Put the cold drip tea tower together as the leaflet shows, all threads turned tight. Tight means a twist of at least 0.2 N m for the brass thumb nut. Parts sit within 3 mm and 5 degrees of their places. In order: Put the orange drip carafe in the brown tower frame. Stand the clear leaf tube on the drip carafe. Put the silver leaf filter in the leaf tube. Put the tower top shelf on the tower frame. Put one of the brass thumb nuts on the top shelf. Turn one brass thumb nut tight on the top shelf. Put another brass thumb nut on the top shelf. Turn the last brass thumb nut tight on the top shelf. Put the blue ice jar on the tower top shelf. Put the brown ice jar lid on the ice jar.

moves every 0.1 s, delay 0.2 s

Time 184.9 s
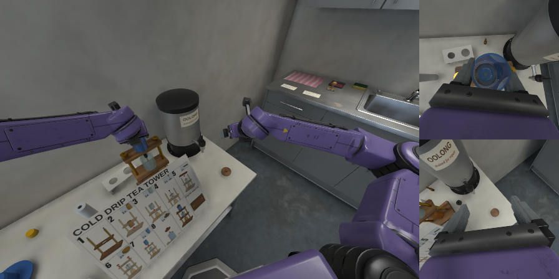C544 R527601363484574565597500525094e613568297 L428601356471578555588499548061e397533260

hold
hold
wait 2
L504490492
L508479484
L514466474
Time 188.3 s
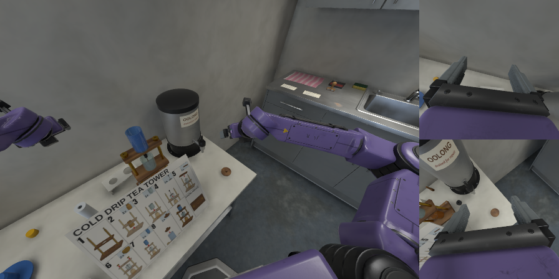C544 R527601363483574565597500525094e614568296 L355589343438557554564497577093e382534234

L461617434495502497500e479543472
L481605440495504495500e484537476
L495587450495504494500e489531481
L502564463496504495500e493522486
L504539477
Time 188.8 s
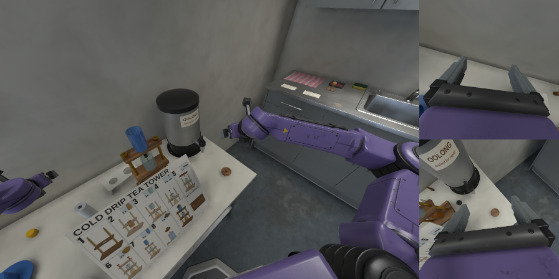C544 R527601363484574565597500525094e614568297 L333631320438560551564500577093e371551223

hold
L501507496
hold
L500501499
hold
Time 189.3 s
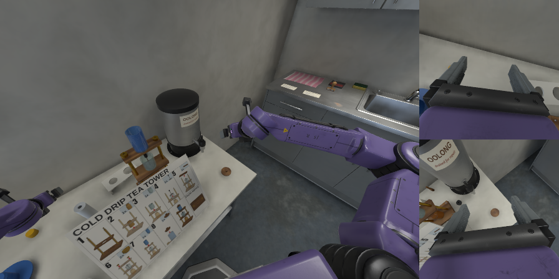C544 R527601363484574565597500525094e613568297 L334644312442564551566500575093e369556219

hold
R500515500
R500531500
R501552500
R501565500
R501572500
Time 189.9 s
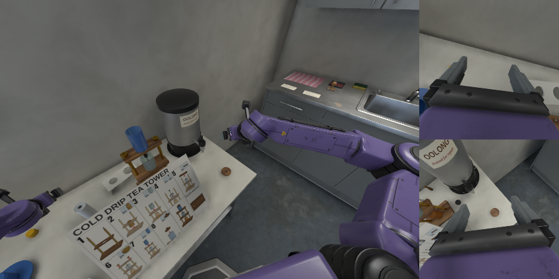C544 R527606363484574565597500525094e614568297 L334644312442564551566500575093e369557219

R500575499
R500577499
R500577499
R500578499
R500576499e489528508
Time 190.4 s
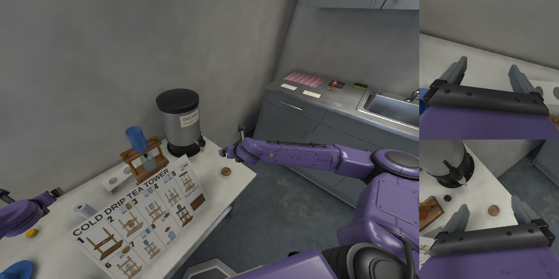C544 R527633363484574565597500524094e613576298 L334644312442564551566500575093e369556219

R500571499
R500561499
R500542499
L500500500
hold
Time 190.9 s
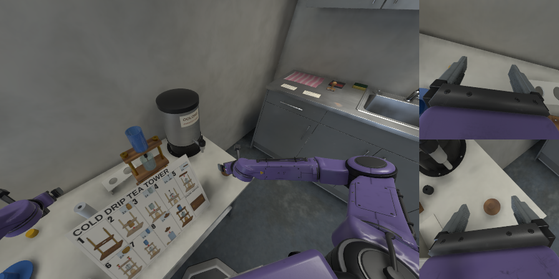C544 R527660363484575565597500525094e609585301 L334644312442564551566500575093e369557219

hold
hold
hold
R500507503500500500460
R500515506500500500460
R498526510500500500466
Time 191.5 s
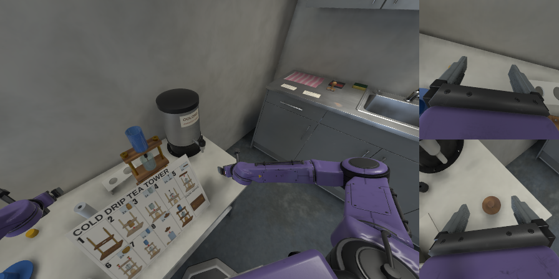C544 R527663363484574565597500525094e608588302 L334645312442564551566500575093e369557219

R497532514
R496531514
R498526512
R499517508
hold
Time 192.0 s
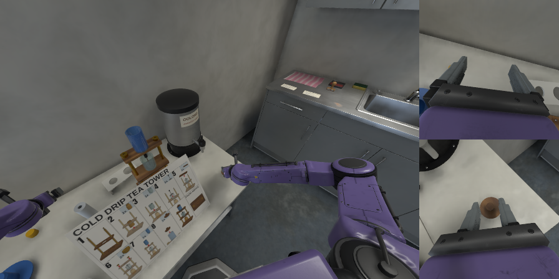C544 R526672367484574565597500525042e604591304 L334645312442564551566500575093e369557219

hold
R500501500500500500460
R500500500500500500460
R500500500500500500463
hold
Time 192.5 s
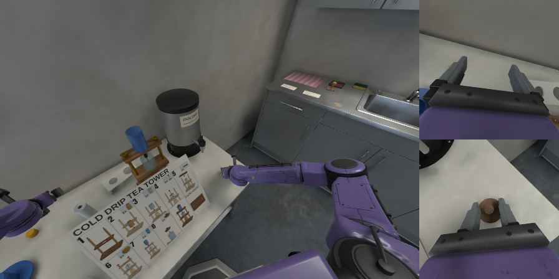C544 R526676369484574565597500525037e602593305 L334644312442564551566500575093e369557219

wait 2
R499487500
R497474498500499500500
R490457494500496500500
R483446488500493500500
R475437483500491500500e508478498
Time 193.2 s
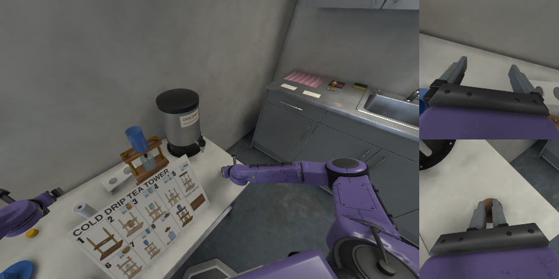C544 R525674368483574565597500525018e602592305 L334645312442564551566500575093e369557219

R471433481500490500500
R469432479500489500500
R468431478500489500500
R466432477500489500500
R464432476499488500500
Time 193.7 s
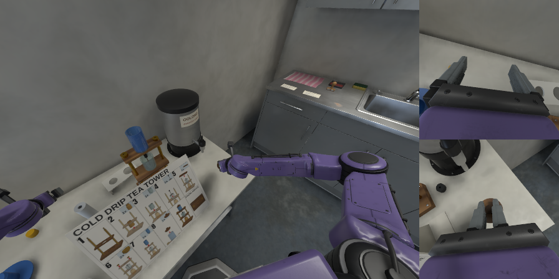C544 R517652363477574563594500535018e605584304 L334645312442564551566500575093e369557219

R462433475499488500500
R461434475500488500500
R459435474500488500500
R458436473500489500500e478475513
R457438472500489500500
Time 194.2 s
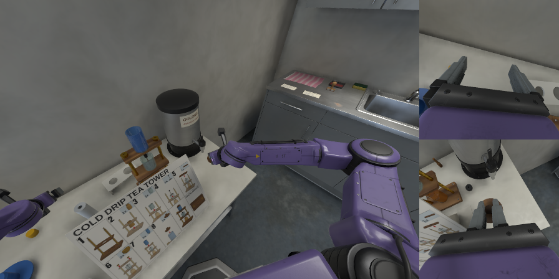C544 R504626354467574558588500548018e603573307 L334645312442564551566500575093e369557219

R456439472500489500500
R454440473500488500500
R452441475500488500500
R447445480500488500500
R441450486500488500500
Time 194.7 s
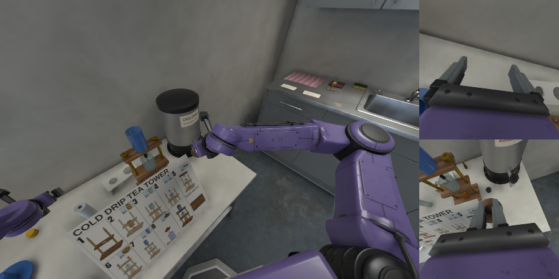C544 R487602345460574553580500560018e593563312 L334645312442564551566500575093e369557219

R435457494500488500500
R430464501500487500500
R428471508500488501500
R428476511500488501500
R437481512500490501500
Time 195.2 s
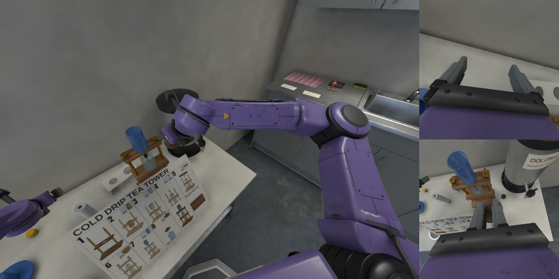C544 R465584340452575546569500572018e574553316 L334645312442564551566500575093e369557219

R448485510501492501500
R466490507
hold
R494498503
hold
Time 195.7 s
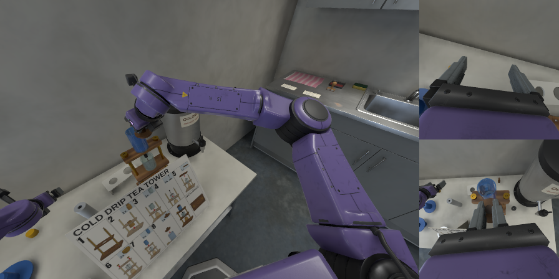C544 R442577344447575539559500580018e554551317 L334645312442564551566500575093e370557219

hold
hold
hold
hold
hold
hold
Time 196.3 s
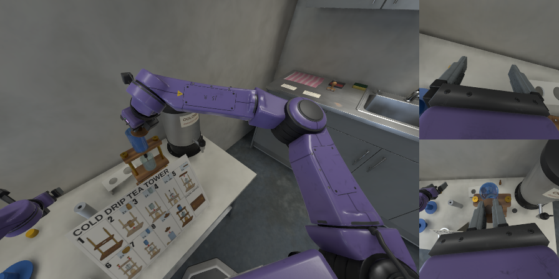C544 R440576344446574540559500581018e552551317 L334645312442564551566500575093e369557219

hold
R492502507
R482504514
R472506521
R466508524
R470509521
R478509515500500501500
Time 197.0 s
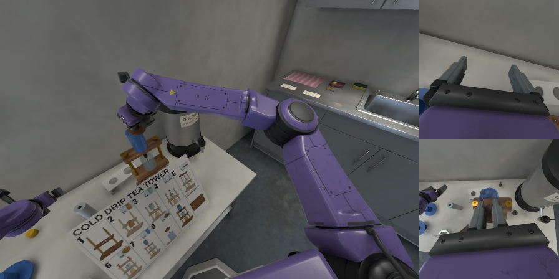C544 R435577349446575539559500581018e548552317 L334644312442564551566500575093e369557219

R488508509
R495508505
R498509502
R499510501
R499510500
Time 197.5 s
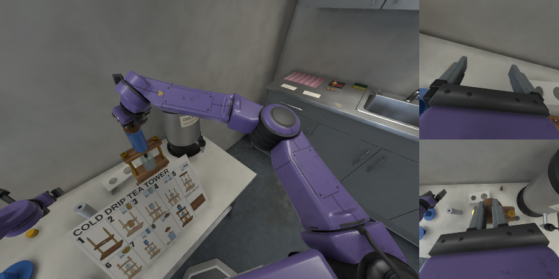C544 R428581354446574539559500581018e539555316 L334645312442564551566500575093e369557219

R500509500
R501507500
R501504500
hold
hold
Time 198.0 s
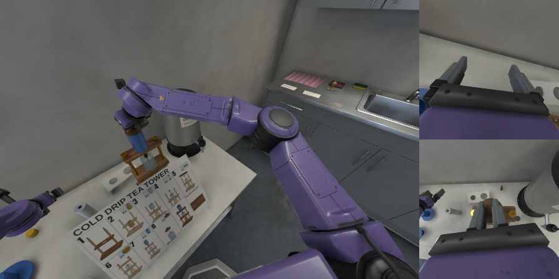C544 R428584354446574539559500581018e539556316 L334645312442564551566500575093e369557219

hold
R500501500500500500514
hold
hold
hold
hold
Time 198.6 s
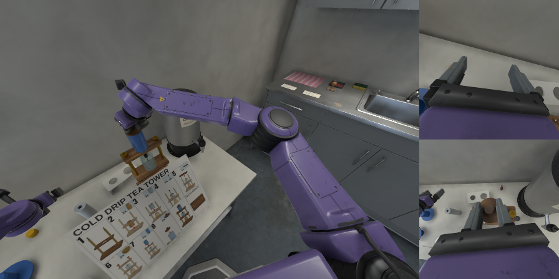C544 R428584354446574539559500581032e539557316 L334645312442564551566500575093e369557219

hold
R506491496
R512481493
R520471490
R528468491500502501500
R539472497501505501500
R548479505502508502522e543493504
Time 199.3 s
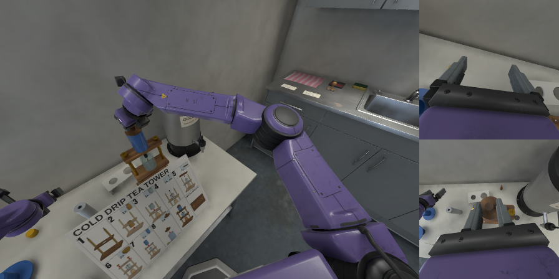C544 R431580352446574540559500581032e542554316 L334645312442564551566500575093e369557219

R558488514503511503500
R565495519503513504540
R569501523503515504531
R571504525504515504520
R569506526504515503500
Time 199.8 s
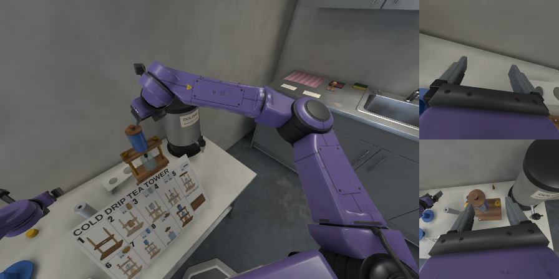C544 R448572354447571547567500575074e559551317 L334645312442564551566500575093e369557219

R566506525504515503500
R557505523503513503500
R546504518502511502500
R530502512
R516501506501504500500
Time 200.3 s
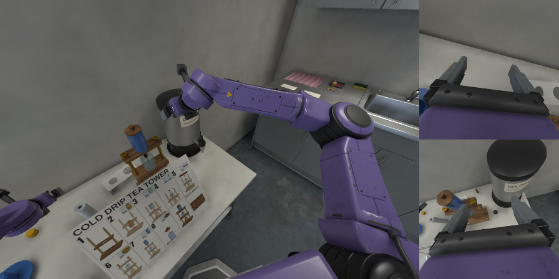C544 R473574363454566560579500561094e580554315 L334644312442564551566500575093e369557219

hold
R501501501
hold
hold
hold
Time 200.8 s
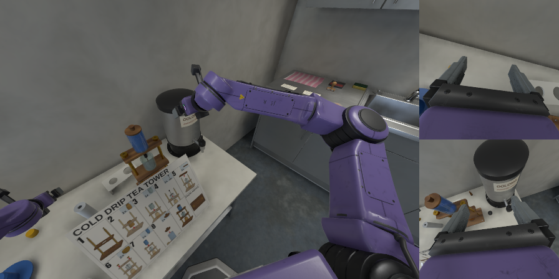C544 R481574366457564564583500556094e585555313 L334644312442564551566500575093e369557219

hold
hold
hold
hold
hold
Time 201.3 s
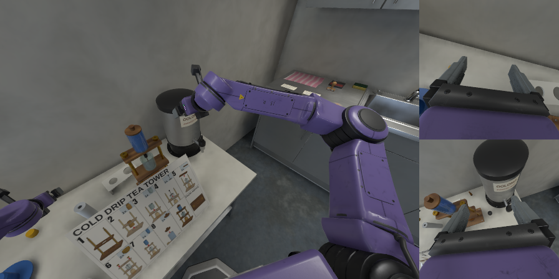C544 R481575366457564564583500556094e585555314 L334644312442564551566500575093e369557219

hold
hold
hold
hold
hold
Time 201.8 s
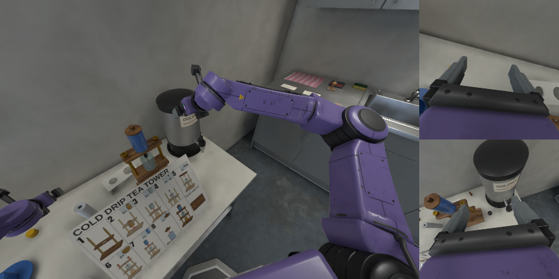C544 R481575366457564564583500556094e585555314 L334644312442564551566500575093e369557219

done
